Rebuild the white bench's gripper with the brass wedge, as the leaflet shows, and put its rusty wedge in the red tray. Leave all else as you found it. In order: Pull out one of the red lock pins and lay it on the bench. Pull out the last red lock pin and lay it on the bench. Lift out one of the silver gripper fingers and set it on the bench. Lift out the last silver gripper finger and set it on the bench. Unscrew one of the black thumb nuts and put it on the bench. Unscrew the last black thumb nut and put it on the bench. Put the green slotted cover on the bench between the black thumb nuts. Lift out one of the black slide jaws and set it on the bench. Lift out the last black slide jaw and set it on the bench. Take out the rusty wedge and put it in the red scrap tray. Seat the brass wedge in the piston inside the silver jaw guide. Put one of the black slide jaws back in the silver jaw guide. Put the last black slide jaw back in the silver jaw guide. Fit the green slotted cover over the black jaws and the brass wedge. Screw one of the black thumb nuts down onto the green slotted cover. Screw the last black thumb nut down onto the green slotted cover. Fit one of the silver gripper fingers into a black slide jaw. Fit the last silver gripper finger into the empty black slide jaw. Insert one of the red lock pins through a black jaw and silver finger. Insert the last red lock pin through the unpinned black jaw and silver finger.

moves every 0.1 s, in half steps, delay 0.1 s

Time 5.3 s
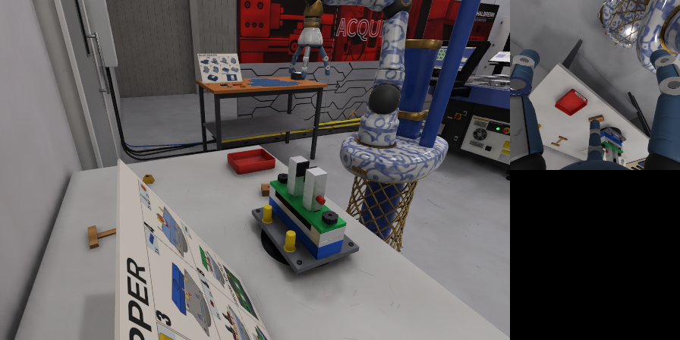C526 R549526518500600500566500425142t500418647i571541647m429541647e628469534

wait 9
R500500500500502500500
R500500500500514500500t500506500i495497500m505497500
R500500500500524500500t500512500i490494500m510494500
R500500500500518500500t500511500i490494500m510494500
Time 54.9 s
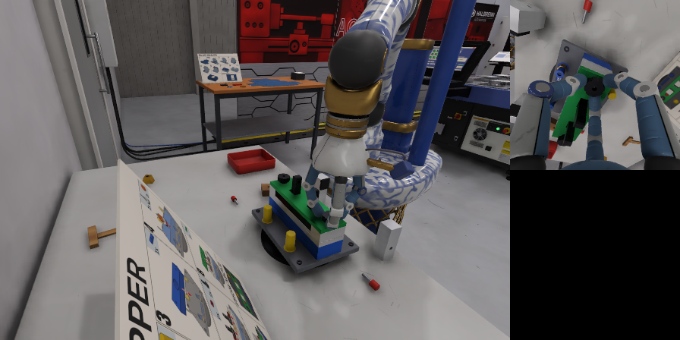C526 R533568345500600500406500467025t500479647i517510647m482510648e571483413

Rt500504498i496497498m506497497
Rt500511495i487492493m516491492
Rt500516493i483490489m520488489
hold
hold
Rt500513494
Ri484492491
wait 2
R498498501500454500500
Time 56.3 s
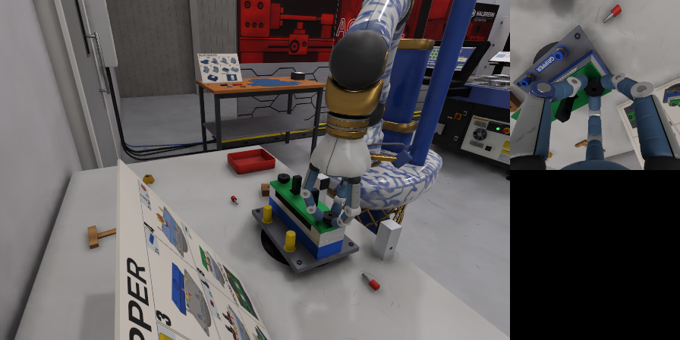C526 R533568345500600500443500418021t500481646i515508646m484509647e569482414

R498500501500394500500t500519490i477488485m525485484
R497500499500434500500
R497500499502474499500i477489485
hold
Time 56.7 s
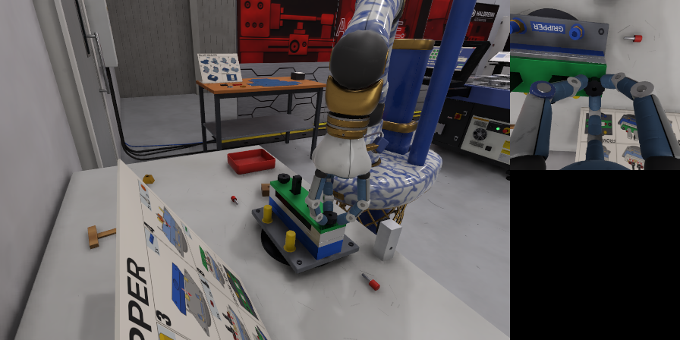C526 R533568345500600500501500400020t500481646i515508646m484509647e565482416

hold
Rt500515493i481492490m519488489
Rt500505498i493497497m507496497
Rt500499500i501500500m499500500
Rt500499500i501500500m499501500
Rt500499500i501501500m498501500
Rt500498500i501501500
Rt500497499i502502499m497501499
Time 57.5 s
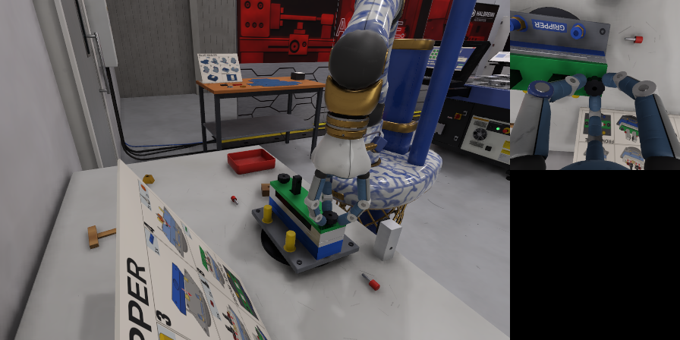C526 R533568345500600501501501400026t500478647i518509647m482510647e565482416

Rm498501500
Rt500499500
Rt500501500i501501500m498501500
R502498499500502500500t500501501m499501500
R502498499506508503500i501501501
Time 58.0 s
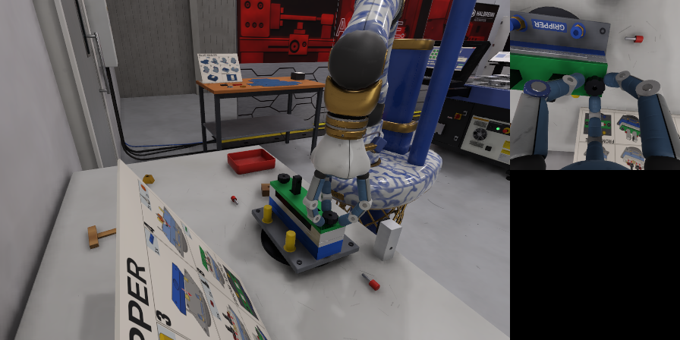C526 R533568345500600501501501400030t500476646i520510646m480511647e565482416

R501498497514512508500t500499500
R502500496520516511500
R501500497520522511500i500501500
R502500499510554513500
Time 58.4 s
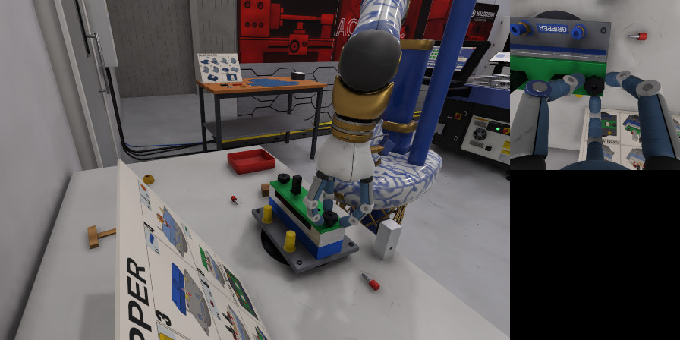C526 R533567345495599511491511401032t500476646i521511647m479512647e567487410

R500500500499586514500
R500500500493602516500
R500500500491606517500
R501498502491608517500
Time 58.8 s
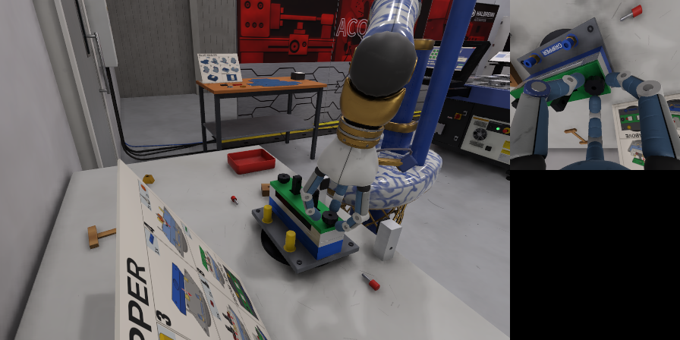C526 R533567345493599515442508419032t500476646i521512647m479512647e569488408

R501498502493606516500
R500498500493606516500e525506488
R499500498494606517500
R500500500492606518500
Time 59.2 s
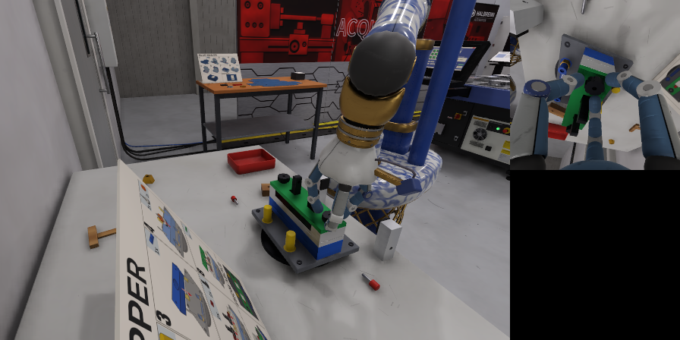C526 R533567345494599515401496483032t500476646i521512647m479512647e574488406

R500500500491606517500
R501498502491606517500
R500500500493606516500
R500500500494606517500
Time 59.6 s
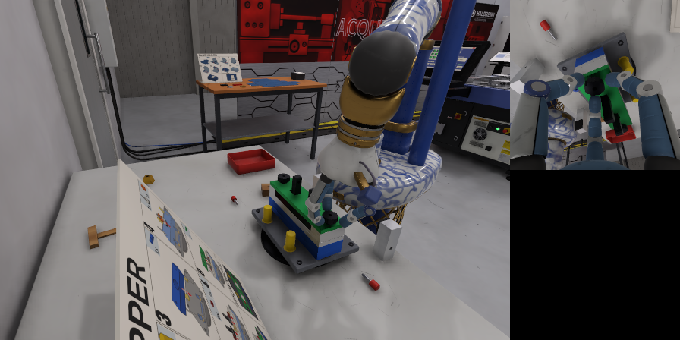C526 R533567345493599515425485565032t500476646i521512647m479512647e579490403

R500500500492606518500t500502500i497498500m503498500
R500498500492606518500t500504500i495497500m504497500
R500498500493598516500t500504500m505497500
R500500500496564509500t500504501i495497500m505497500
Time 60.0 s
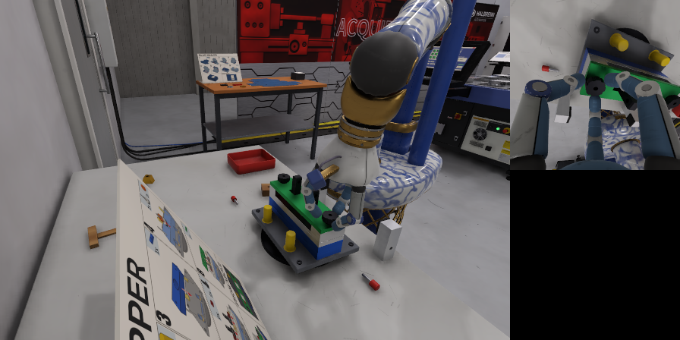C526 R533567345493599515494485599026t500478646i518510647m482510647e583492401

R500500500498524504500t500504500i499500499m501500499
Rt500505500i499501499m500499499
Rt500502499i494498498m505496498
R501500502502492499500t500504498i490495496m510493496
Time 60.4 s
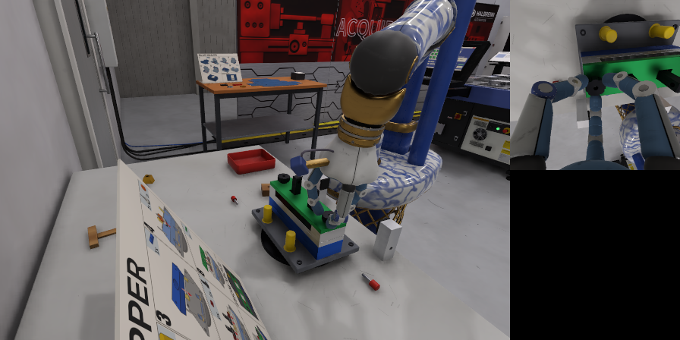C526 R533567345493599515513486598024t500482647i518510647m482511647e584492400

R501500502503456494500i489495496
R500500500506416487500t500505497i490496496
R500500500508394482500m510496496
R500500500508390482500i492496497
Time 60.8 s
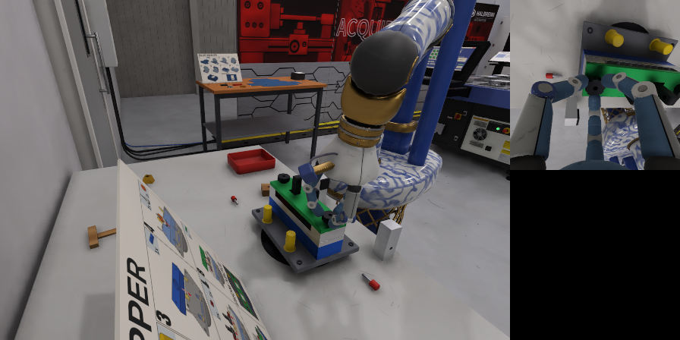C526 R533567345493599515473483595022t500482646i516509647m482509647e581491402

R500500500508390482500m511497496
R500500500509390483500
R500500500509390483500
R499500503508392482500
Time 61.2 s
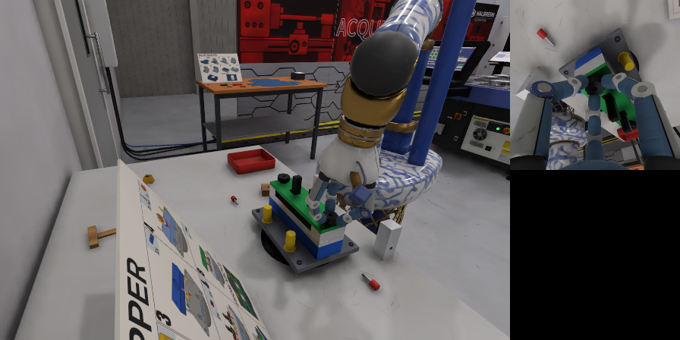C526 R533567345493599515416486553022t500482646i516509646m482509648e577489404

R499500503508392482500t500505498i494495497m512497495
R498500501508390482500
R498502501508390482500
R500502500508390482500e485500506
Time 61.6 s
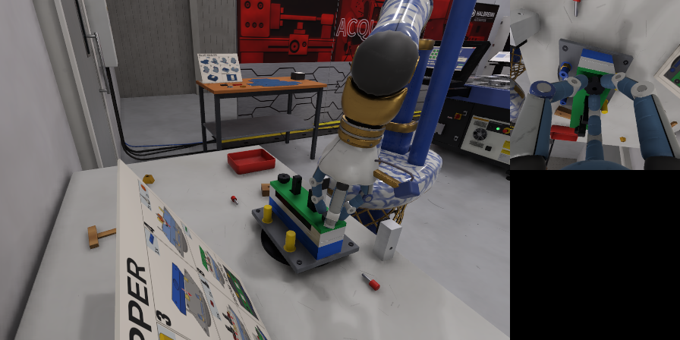C526 R533567345493599515403497476022t500481646i516507646m482509648e573488406

R500500500509390483500i494498498
R500500500509390483500
R498502501509390483500
R498502501509392483500
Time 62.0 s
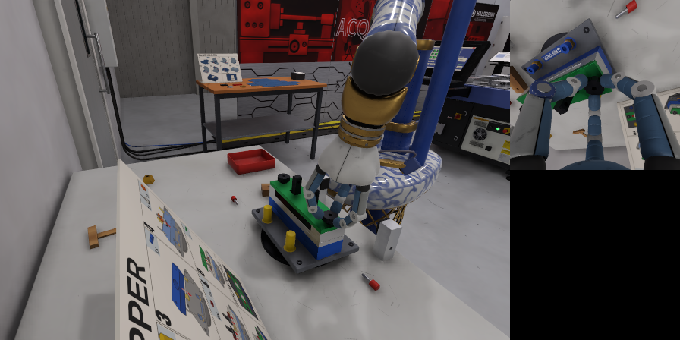C526 R533567345493599515459510409022t500480647i516507646m483509647e569487408

R497502499509392483500
R499502498508390482500
R499502498508390482500
R499502498509390483500
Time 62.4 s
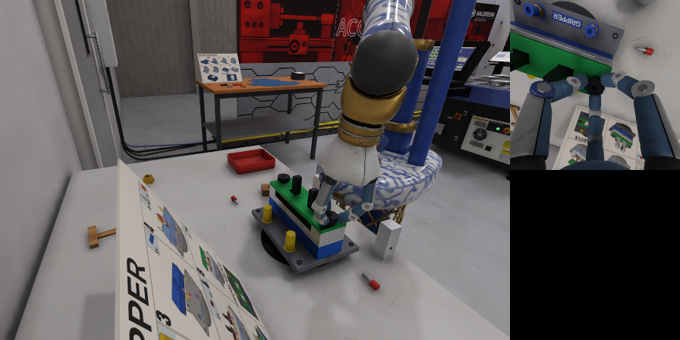C526 R533567345493599514538516409022t500480647i518507647m484509646e564487410

R500504500509390483500
R500504500509390483500
R500504500509392483500t500507497i490498496m507497497
R500504500509392483500
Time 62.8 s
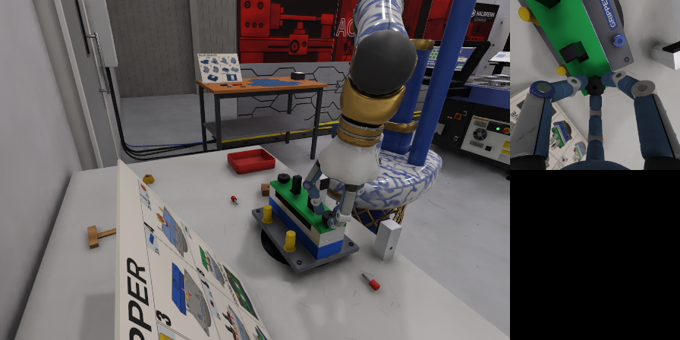C526 R533567345493599515593512465022t500481646i518508647m485510646e560488412

R500504500508390482500
R502504499508390482500
R502504499509390483500
R502504499509390483500
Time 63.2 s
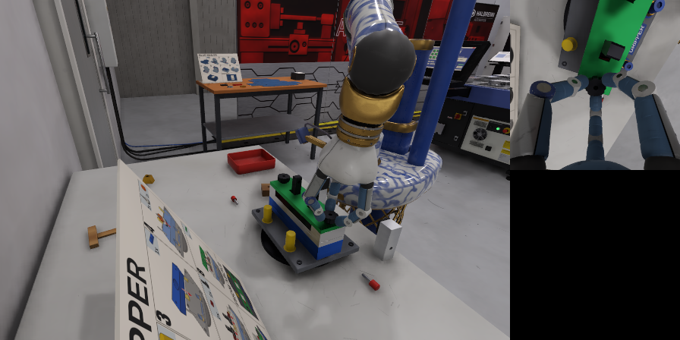C526 R533567345493599514594502534022t500482646i518509647m485510646e557488413

R502504499509390483500
R500502500509398483500t500504499i493496497m506497498
R501502502506436490500t500501500i498498499m502499499
R501502502501486497500t500499500i501500500m500500499
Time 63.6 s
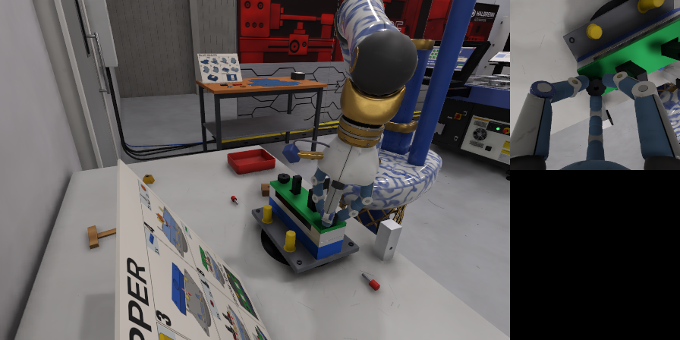C526 R533567345493599515542489590022t500482645i518509647m484511646e552490414

R501502502497544506500t500498500i501501500m500500499
R500502500494588513500t500498500i502501500m499501500
R502500499493608516500t500497500i502502500m498501500
R500498500492612518500m498500500
